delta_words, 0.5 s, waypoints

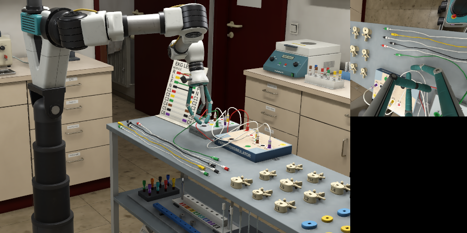R 123 635 2085, 15 94 -32, -24 35 91, 40, tips 0 53 154, 12 7 200, -11 6 199. Base. Camera 763, 0 28 96, 100 -2 0

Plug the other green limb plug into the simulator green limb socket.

R right 8 down 51 near 57 tipnear 16 ccw 25 tipright 5 open 1i499500500m500500500 B500500500
